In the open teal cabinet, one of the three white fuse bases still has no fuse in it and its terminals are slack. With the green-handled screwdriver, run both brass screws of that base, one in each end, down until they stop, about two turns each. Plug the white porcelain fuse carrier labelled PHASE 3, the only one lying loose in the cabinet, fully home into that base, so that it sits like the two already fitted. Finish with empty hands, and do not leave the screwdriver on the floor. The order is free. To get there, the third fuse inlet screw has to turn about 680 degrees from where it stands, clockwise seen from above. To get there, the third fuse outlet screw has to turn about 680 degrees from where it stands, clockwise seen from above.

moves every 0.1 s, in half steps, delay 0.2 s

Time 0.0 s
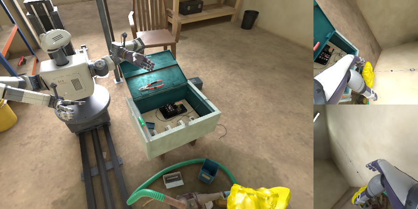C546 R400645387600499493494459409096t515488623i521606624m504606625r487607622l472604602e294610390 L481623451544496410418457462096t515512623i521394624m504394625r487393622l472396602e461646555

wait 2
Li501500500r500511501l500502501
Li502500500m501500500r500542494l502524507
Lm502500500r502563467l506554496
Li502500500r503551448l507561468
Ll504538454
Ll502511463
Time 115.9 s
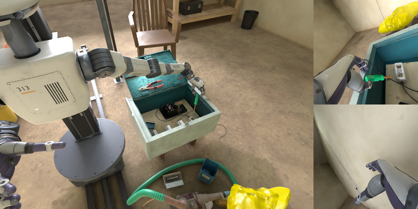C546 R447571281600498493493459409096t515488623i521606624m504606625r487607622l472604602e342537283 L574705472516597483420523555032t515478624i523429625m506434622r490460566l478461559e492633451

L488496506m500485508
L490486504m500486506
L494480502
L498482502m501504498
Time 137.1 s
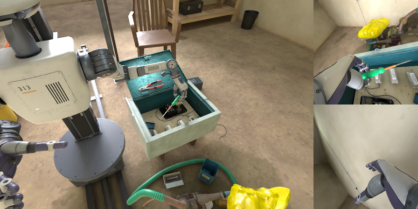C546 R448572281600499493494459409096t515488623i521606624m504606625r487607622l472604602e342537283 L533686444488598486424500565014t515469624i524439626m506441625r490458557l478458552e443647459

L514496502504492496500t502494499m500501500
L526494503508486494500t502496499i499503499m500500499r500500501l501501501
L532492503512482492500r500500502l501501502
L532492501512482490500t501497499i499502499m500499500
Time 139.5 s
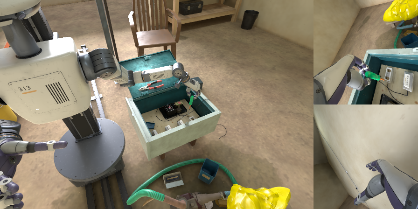C546 R448571281600499493494459409096t515488623i521606624m504606625r487607622l472604602e342537283 L558685446507599512405503531012t515468624i524440626m506442624r490459562l479460556e452652453

L528524493500500498500
L528522493
L528524493
L526522495
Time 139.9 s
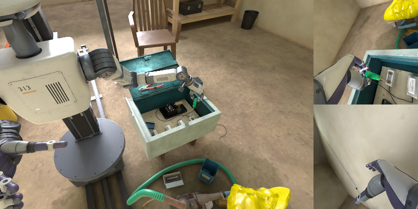C546 R448571281600499493493459409096t515488623i521606624m504606625r487607622l472604602e342537283 L564691445508599512405504531012t515468624i524440626m506442624r490459561l479460555e457653451

L516514496
hold
hold
hold
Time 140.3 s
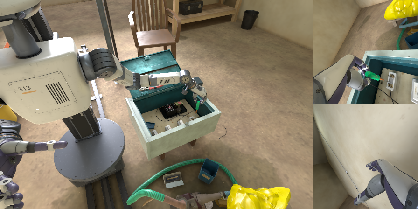C546 R448571281600499493494459409096t515488623i521606624m504606625r487607622l472604602e342537283 L569695444508599512405504531012t515468624i524440626m506442624r490459561l479460555e462654449

hold
L504502502496490502500
L506504504492482504500
L508508506488480506500
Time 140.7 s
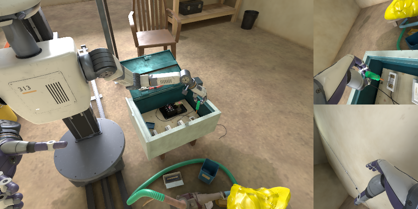C546 R448571281600499493493459409096t515488623i521606624m504606625r487607622l472604602e342537283 L569695444508599512405504530012t515468624i524440626m506442624r490459561l479460555e462654449

L508512506488480508500
L508516510490480506500
L508520514492480506500
L506522516494484504500
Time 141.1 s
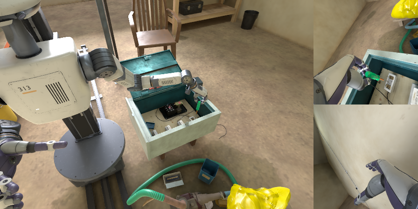C546 R448571281600499493493459409096t515488623i521606624m504606625r487607622l472604602e342537283 L571697445503600504401502516012t515468624i524440626m506442624r490459561l479460555e465655446

L506520512494490504500
L502516506498494502500
L502510502
hold
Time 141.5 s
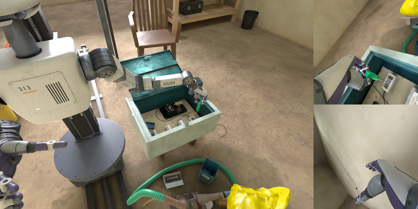C546 R448571281600499493494459409096t515488623i521606624m504606625r487607622l472604602e342537283 L571701448500600500400500506012t515468624i524440626m506442624r490459561l479460555e466656444

hold
L498504500
hold
Lt501498500
L498506500t500499500i500501500
Lt500501500i500499500m500499500
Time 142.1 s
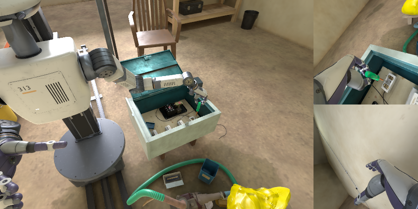C546 R448571281600499493493459409096t515488623i521606624m504606625r487607622l472604602e342537283 L572702448500600500400500505012t515468624i524440625m506442624r490459561l479460555e466656444

L500506500t500502500i500498500m500498500
L500506500
L500506500
L500506500t500499500i500498500m500497500r500500502l500500501
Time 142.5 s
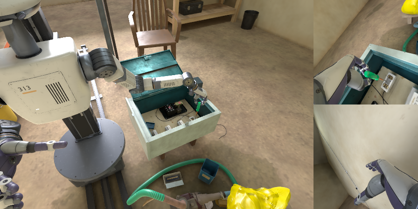C546 R448571281600499493494459409096t515488623i521606624m504606625r487607622l472604602e342537283 L572703448499600500400499505015t514470624i524438626m506441624r490459561l479460555e466656444

Lm500497501l500500502
Lt501500500m500497501l500501502
Lr500500502l501501502
Lr500500502l500500502
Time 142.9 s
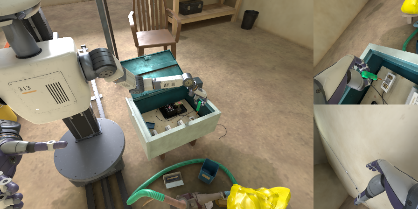C546 R448571281600499493493459409096t515488623i521606624m504606625r487607622l472604602e342537283 L572704448499600500400499505017t515469624i524436625m506438625r490459563l478460557e466656444

Lr500500502
Ll500500501
Lr500501501
Lr500501501l501500501
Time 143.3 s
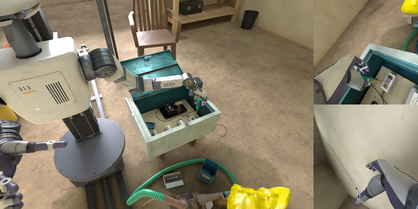C546 R448571281600499493493459409096t515488623i521606624m504606625r487607622l472604602e342537283 L572704448499600500400499505018t515470624i524436626m506437625r490459565l478461559e466656444

hold
hold
hold
hold
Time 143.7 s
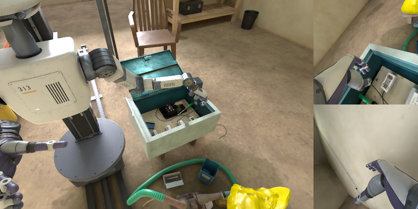C546 R448571281600499493493459409096t515488623i521606624m504606625r487607622l472604602e342537283 L572704448499600500400499505018t515470624i524436626m506437625r490460566l479461560e466656444

hold
hold
hold
L478508513498514506500m500499500
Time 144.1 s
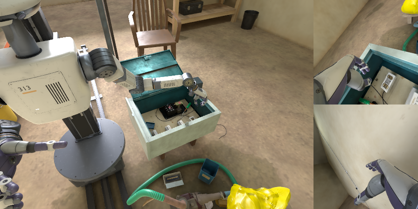C546 R448571281600499493493459409096t515488623i521606624m504606625r487607622l472604602e342537283 L572704448499600500400499505018t515470624i524436626m506437625r490460566l479461560e466656444

L453516525500528512500
L441518532500534514500
L443518528500534514500
L441520530500534514500
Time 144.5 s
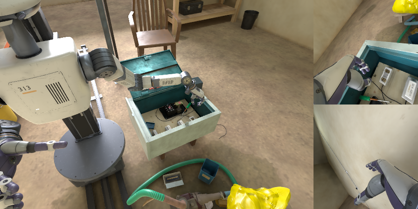C546 R448571281600499494494459409096t515488623i521606624m504606625r487607622l472604602e342537283 L564706452493600501402493521019t515470624i524436626m506436625r490460566l479461560e463653449

L441522530500534514500
L447522528500530514500
L451526525500528514500
L463534519500522510500
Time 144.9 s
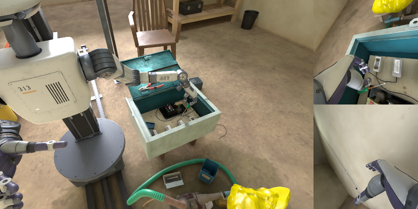C546 R448571281600499494494459409096t515488623i521606624m504606625r487607622l472604602e342537283 L552711458484599503411484543019t515470624i524436626m506436625r490460566l479461560e460649454

L476544515500516506500
L490554510500508504500
L500560506
L504562502
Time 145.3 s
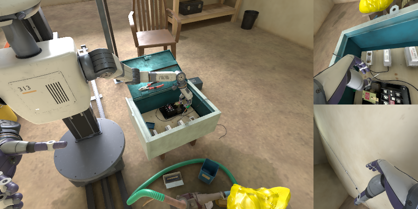C546 R448571281600499493493459409096t515488623i521606624m504606625r487607622l472604602e342537283 L546719461479598505418479553019t515470624i524436626m506436625r490460566l479461560e461649454

L506562502
L504564502
L504558502
L502538502
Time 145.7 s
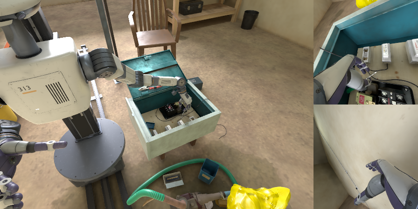C546 R448571281600499493494459409096t515488623i521606624m504606625r487607622l472604602e342537283 L547732462479598505418479553019t515470624i524436626m506436625r490460566l479461560e468651449

hold
L500500500
hold
hold
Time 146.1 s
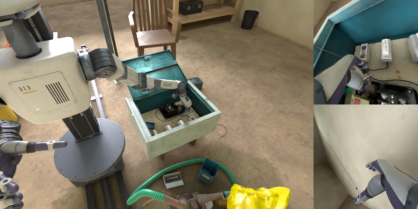C546 R448571281600499493493459409096t515488623i521606624m504606625r487607622l472604602e342537283 L547737462479598505418479553019t515470624i524436626m506436625r490460566l479461560e471652447

hold
L506512500
L510524502500498500500
L508530500
L504530502500498500500
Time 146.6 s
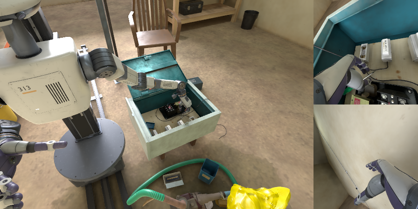C546 R448571281600499493493459409096t515488623i521606624m504606625r487607622l472604602e342537283 L548739462479598505418479553019t515470624i524436626m506436625r490460566l479461560e474652446

L500528502
L500524500
L500516500
L502508500
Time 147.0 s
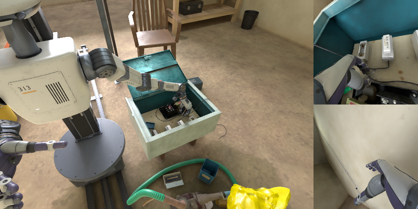C546 R448571281600499493493459409096t515488623i521606624m504606625r487607622l472604602e342537283 L548745462478598505417479552019t515470624i524436626m506436625r490460566l479461560e480651443

L500504502
hold
hold
L500500500
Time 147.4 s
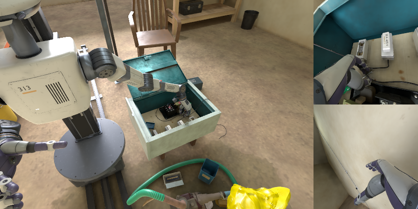C546 R448571281600499493493459409096t515488623i521606624m504606625r487607622l472604602e342537283 L548747462479598505417479552019t515470624i524436626m506436625r490460566l479461560e481651442

Lt500496500i500505500m500505500
hold
Li500506500m500505500
Lt500497500i500506500m500505500
Lt500497500i500506500m500505500
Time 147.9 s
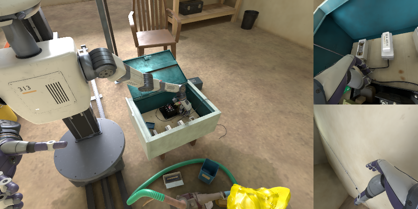C546 R448571281600499493493459409096t515488623i521606624m504606625r487607622l472604602e342537283 L548747462479598505417479552010t515466624i524441626m506441625r490460566l479461560e481651442

Lt500497501i500506500m500505500
Lt500496500i500506499m500505500
Lt499500500i500507499m500505500
Lt500497499i499503499m500501499
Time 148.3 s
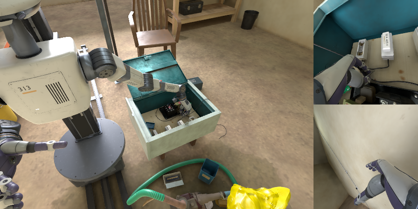C546 R448571281600499493493459409096t515488623i521606624m504606625r487607622l472604602e342537283 L548747462479598505417479552002t515464625i524448626m506446626r490460566l479461560e481651442

Lt501486496i498507498m499506497r500500499l500500499
Lt502475490i496511495m499510494r500500497l500500497
Lt503469486i496515493m499513492
Lr500500497l501500497
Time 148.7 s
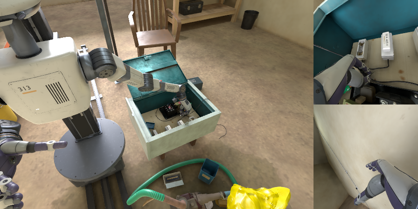C546 R448571281600499493493459409096t515488623i521606624m504606625r487607622l472604602e342537283 L548747462479598505417479552000t515463624i524450626m506448625r490460565l479461559e481651442

Lt504477489i496511495m500509495r500500497l501499498
Li495508496l501499498
Lt503486493r500500497l500500498
Lt501485492l500500498
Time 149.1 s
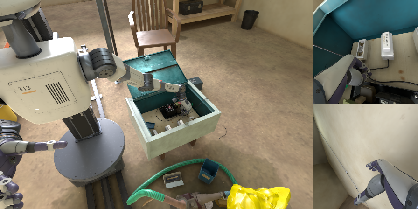C546 R448571281600499493493459409096t515488623i521606624m504606625r487607622l472604602e342537283 L548747462479598505417479552000t517450620i526453624m507454622r490460561l479460555e481651442

Li494511495r500499497l500500498
L500494498l500499498
L498488496r500499498l500499498
L496484496t501484492i493511495m498507496r500499498
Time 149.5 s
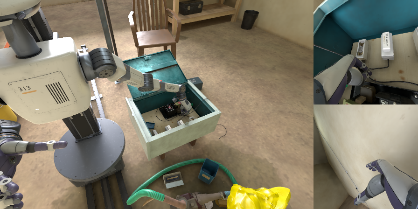C546 R448571281600499493493459409096t515488623i521606624m504606625r487607622l472604602e342537283 L548746462479598505417479552000t518449620i526453624m507454622r490460558l479460553e481651442

L496484496l500499499
L496482496i493512494r499499499l500499499
L496486496i495518492r499498499
L498490498i498518492
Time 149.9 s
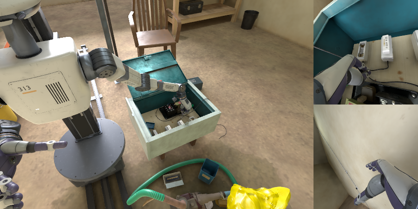C546 R448571281600499493493459409096t515488623i521606624m504606625r487607622l472604602e342537283 L547743461479598505417479552000t517450621i522446627m506455622r490458556l478458551e475652444

hold
Lt501483491i493513494
Li493512495
L500500498500502500500t500490496i494509497m499503499
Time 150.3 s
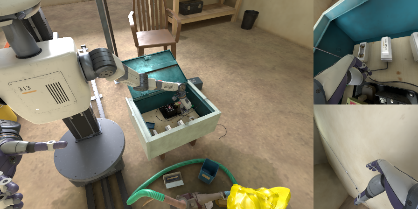C546 R448571281600499493493459409096t515488623i521606624m504606625r487607622l472604602e342537283 L547742461479598505417479552000t518449620i527452625m506455621r490457556l478458551e473652445

L498502498500510500500t499498499i495507497m499500501r500499499l500500499
L496504498500520500500t499497499
L494504496500524500500t500496499m500500501
L494504496500526500500t501494498i496508497l501500501
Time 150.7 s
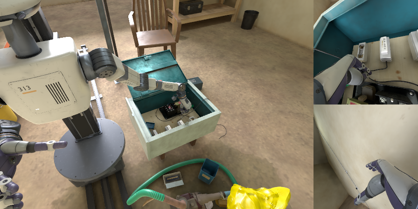C546 R448571281600499493493459409096t515488623i521606624m504606625r487607622l472604602e342537283 L547742461479598506420479556000t517450621i526451625m506456622r490456555l478458550e474652445

L492502496498526500500t501493497r500501501
L492502496498526500500t501492497
L490502494500526500500t501494498
L492500494500524500500
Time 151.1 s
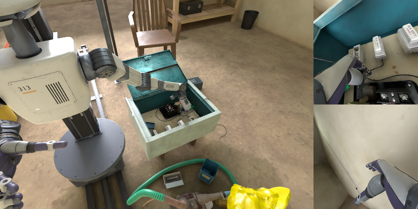C546 R448571281600499493493459409096t515488623i521606624m504606625r487607622l472604602e342537283 L545743460481598510433480572000t517450621i526451625m506456622r490457556l478458551e478651444

L490498494500524500500
L490500494500524500500
L488500494500526500500
L490500494500526500500t502494497
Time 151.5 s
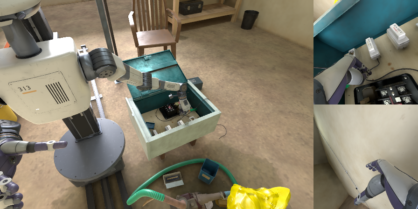C546 R448571281600499493493459409096t515488623i521606624m504606625r487607622l472604602e342537283 L543743459483598514447479582000t517450622i526451625m506456622r490457556l478458551e479650444

L490500496500526502500t502493497m500501500
L490500496500524502500i496509497
L490500494500524500500t502492496i495509496
L488500494500524500500
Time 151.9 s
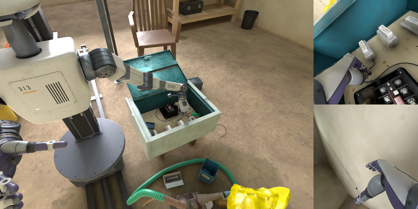C546 R448571281600499493493459409096t515488623i521606624m504606625r487607622l472604602e342537283 L542743458485598516461479590000t517450621i526451625m506456622r490457556l478458551e480649444

L492500496500516500500t503491496i496510496m500502499
Lt500493497
Lt500492497i496512495
Lt500491496m500502499
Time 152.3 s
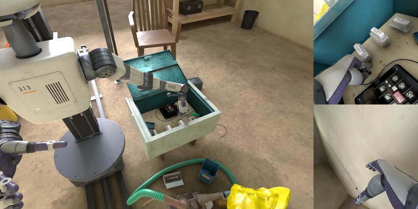C546 R448571281600499493493459409096t515488623i521606624m504606625r487607622l472604602e342537283 L540743457488598518474479594000t517450621i526450626m506456622r490457556l478458551e481649444

hold
L498500500500492500500t499495498i495507497m500500501
L494502500500486500500
L492506500500484500500
L492508500500484500500t499496498i496510496
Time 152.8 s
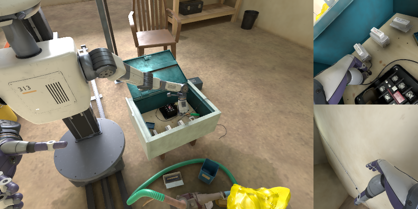C546 R448571281600499493494459409096t515488623i521606624m504606625r487607622l472604602e342537283 L540743457487598518470479593000t517450621i526450626m506457622r490457556l478458551e479650444

L494508500500484500500t499500500i498505498m500496501r500500501
L494508500500482500500l501501501
L494510498500482500500t499497499i497506498m500498501r500501501
L492512498500484500500t500494498i496508497m500501500
